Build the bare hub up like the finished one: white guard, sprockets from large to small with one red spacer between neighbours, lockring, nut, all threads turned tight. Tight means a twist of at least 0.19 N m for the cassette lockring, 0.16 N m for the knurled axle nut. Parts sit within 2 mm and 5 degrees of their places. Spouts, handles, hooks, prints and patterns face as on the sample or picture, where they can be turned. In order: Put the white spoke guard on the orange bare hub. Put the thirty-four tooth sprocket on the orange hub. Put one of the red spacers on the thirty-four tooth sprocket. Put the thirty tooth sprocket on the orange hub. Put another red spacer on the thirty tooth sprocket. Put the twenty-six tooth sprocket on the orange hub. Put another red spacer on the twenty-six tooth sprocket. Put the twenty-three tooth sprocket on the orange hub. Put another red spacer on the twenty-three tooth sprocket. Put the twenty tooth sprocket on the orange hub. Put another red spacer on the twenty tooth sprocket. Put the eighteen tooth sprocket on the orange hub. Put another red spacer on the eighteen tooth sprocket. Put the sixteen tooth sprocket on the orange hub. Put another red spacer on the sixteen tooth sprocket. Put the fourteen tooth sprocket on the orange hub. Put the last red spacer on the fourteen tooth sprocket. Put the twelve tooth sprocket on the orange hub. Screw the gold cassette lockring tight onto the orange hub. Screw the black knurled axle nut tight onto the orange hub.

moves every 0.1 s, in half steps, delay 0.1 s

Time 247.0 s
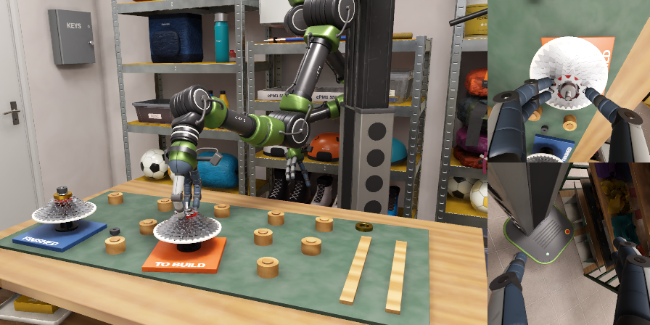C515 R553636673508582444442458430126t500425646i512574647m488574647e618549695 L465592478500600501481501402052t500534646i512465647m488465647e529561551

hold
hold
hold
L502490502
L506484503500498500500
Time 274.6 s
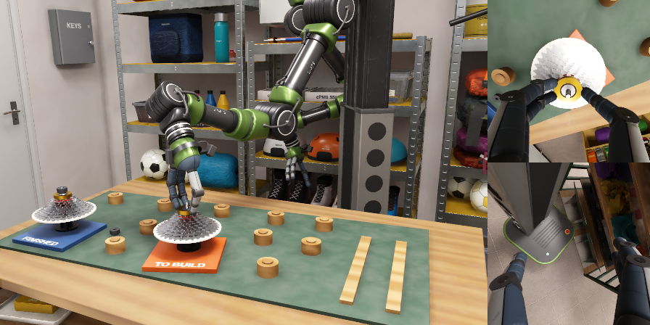C515 R554636673508582444442458430126t500425646i512574647m488574647e618549695 L465591478500600501541500409036t500528645i512475646m488475647e523557549

L502498502500634502500t500494498i500504499
L502498502498620502500t500493498
L500498502497594504500t500495499i500502499m500504499
L502498502500520502500t500499500i500501500m500502500
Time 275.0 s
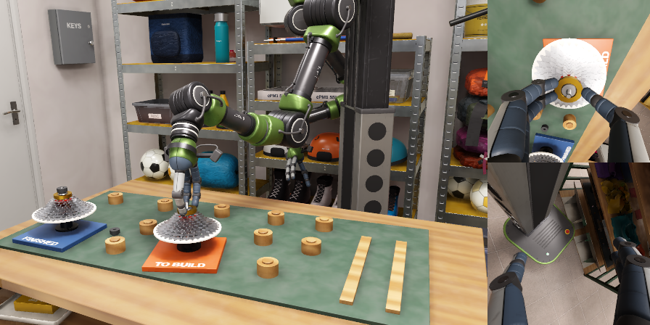C515 R553636673508582444442458430126t500425646i512574647m488574647e618549695 L465591478501600500466500406035t500528645i512476646m488476647e531562551

L502498502500442502500t500501500i500499500m500499500
L502498502500388500500t500503500i500498500m500498500
L500498502500368500500t500504500i500496500m500497499
L500498500498364500500t500504500i500496500m500497499
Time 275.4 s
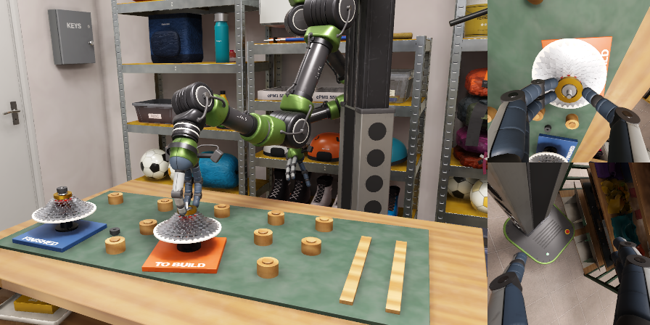C515 R554636673508582444442458430126t500425646i512574647m488574647e618549695 L466591478500600501496501400039t500530645i512475646m488473647e526560550

L500498500498366500500t500496501i500501501m500502500
L502496500498380498500t500496500i500502500
L502496500498406498500
L502496500500480500500m500501500
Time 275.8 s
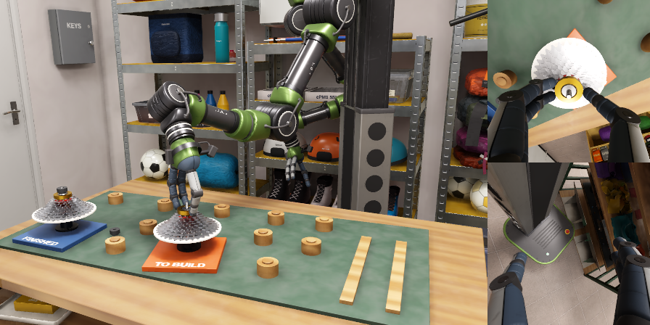C515 R553636673508582444442458430126t500425646i512574647m488574647e618549695 L465591478500600500568500426038t500529646i512473647m488474647e517552545

L502498502500558500500t500496499i500504499m500503499
L504496503500612500500t500497499i500503499m500502499
L504496503500632500500i500504499m500502499
L504496503498636500500t500496499m500502499
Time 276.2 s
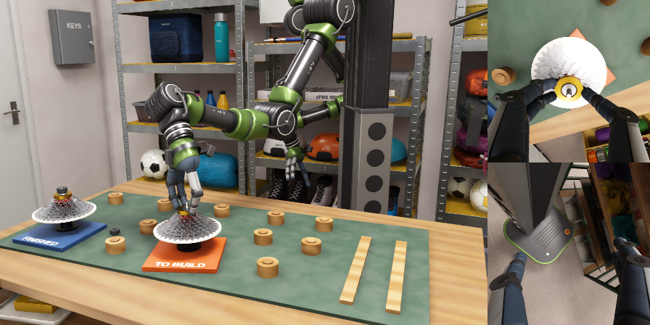C515 R553636673508582444442458430126t500425646i512574647m488574647e618549695 L465591478500600501542501409036t500528645i512474646m488475646e523557548

L504498501498636502500i500505499m500503499
L504498501498622502500t500495499
L502496500497596504500t500496499i500504499
L502496500500520502500t500499500i500501500m500501500
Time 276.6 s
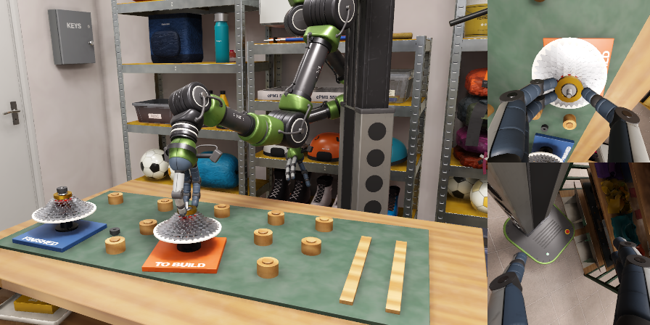C515 R553636673508582444442458430126t500425646i512574647m488574647e618549695 L465591478501600500466501406036t500528645i512474646m488475646e531562551

L502496500500444502500t500501500i500499500m500499500
L502496500500390500500t500503500i500497500m500498500
L502498500498370500500t500503500i500496500m500497500
L502498502498364500500
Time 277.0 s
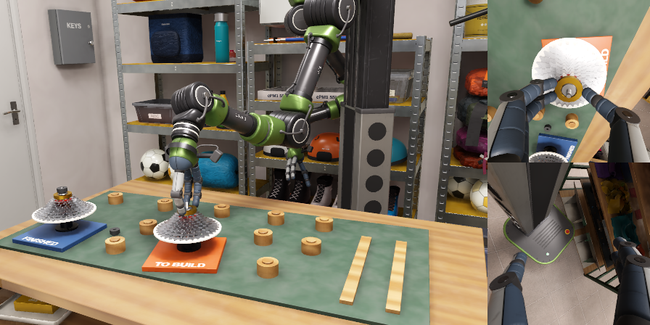C515 R553636673508582444442458430126t500425646i512574647m488574647e618549695 L466591478500600501496501400039t500530645i512473646m488474646e526560550

L500498502498366500500t500496500i500503500m500501500
L500496500498378500500
L502496500498406498500
L502496500500482500500t500499500i500500499m500501500
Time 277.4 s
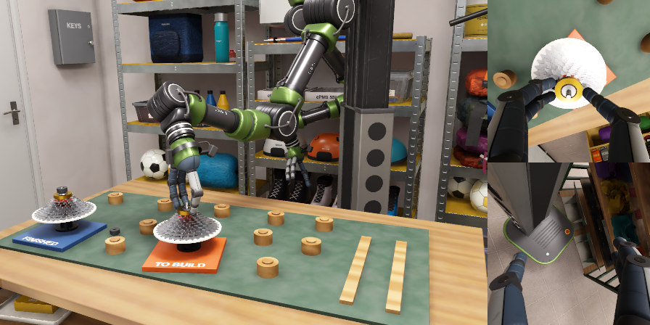C515 R553636673508582444442458430126t500425646i512574647m488574647e618549695 L465591478500600500568500427038t500529645i512474646m488474646e517552545

L502498502500560500500t500497499i500502499m500503499
L502498502500612500500t500496499i500503499m500504499
L501498504500632500500t500494498i500505499m500505499
L502498502500636500500t500493499
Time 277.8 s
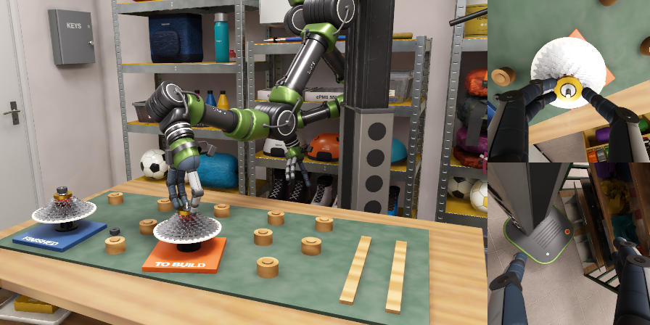C515 R553636673508582444442458430126t500425646i512574647m488574647e618549695 L465591478500600501541501409036t500528645i512474646m488475646e523557548

L502498502498634502500
L502498500498620502500i500505500
L502498500497594504500t500495499i500504500
L504498501500520502500t500499500i500501500m500501500
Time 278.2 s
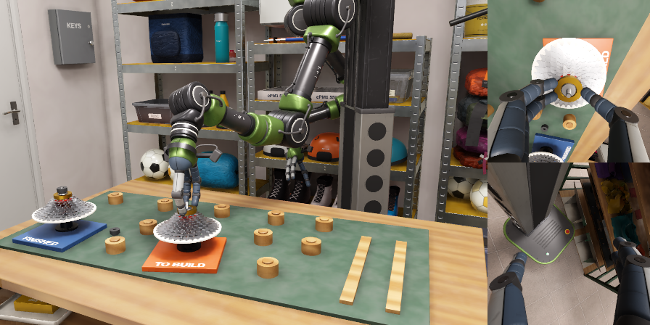C515 R553636673508582444442458430126t500425646i512574647m488574647e618549695 L465591478501600500466500406034t500527645i512475646m488476646e530562551

L504498503500442502500t500502500i500500499m500499500
L502498502500388500500t500503500i500498500m500498500
L502498502500368500500t500503500i500496500m500497500
L502498500498364500500
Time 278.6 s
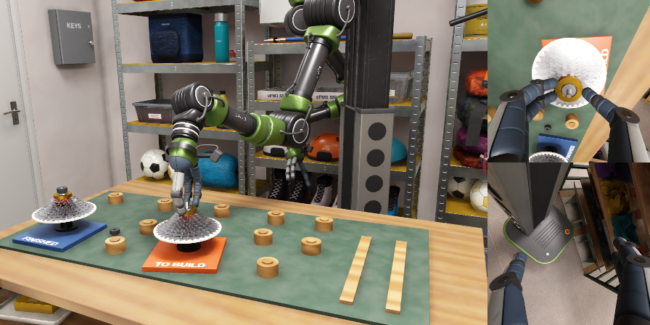C515 R553636673508582444442458430126t500425646i512574647m488574647e618549695 L465591478500600501497501400039t500530645i512474646m488475646e526560550

L502496500498366500500i500499500m500499500
L500496500498380500500t500496500i500503500m500503500
L500496500498400500500t500493498i500506499m500506499
L502498500500436498500t500492498i500507499m500506499
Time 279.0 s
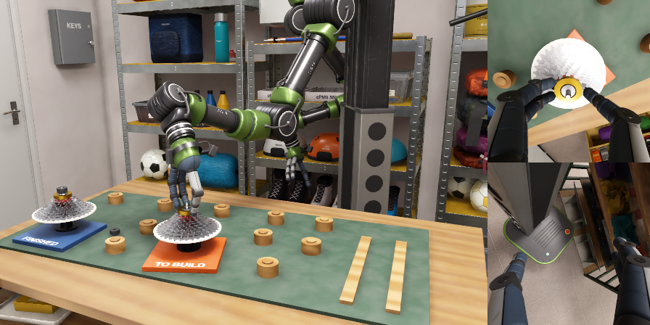C515 R553636673508582444442458430126t500425646i512574647m488574647e618549695 L466591478500600500568500427039t500529645i512473646m488474646e517552545

L504498503500468498500t500493498m500506499
Li500505499m500506499
hold
hold
